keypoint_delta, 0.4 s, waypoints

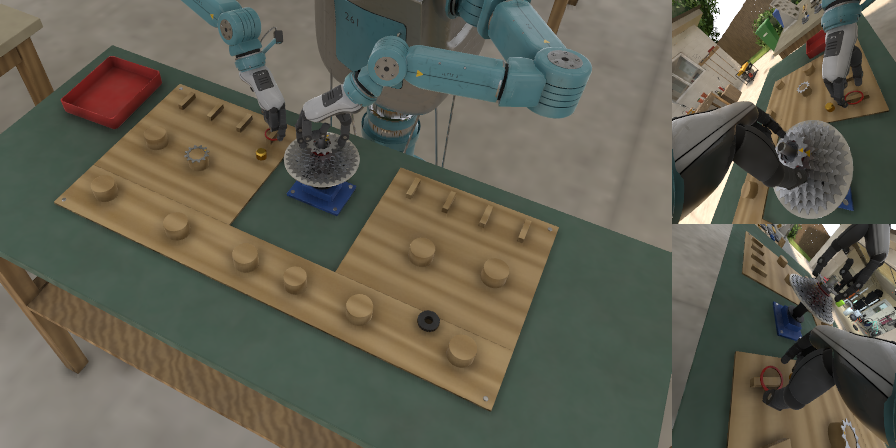R -122 922 993, 1 100 -1, 46 -1 -89, 33, tips 15 14 125, 15 80 126, 6 44 74. L -13 819 842, -4 100 0, 99 4 12, 39, tips 16 -10 124, 15 -84 126, 6 -44 71. Base. Camera 960, 1 79 62, 100 -2 0

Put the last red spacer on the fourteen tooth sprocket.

R500516500498501504502500496t500500500i500500500m500500500 L499500500496500499504500500t500498500i500502500m500500501 B500500500
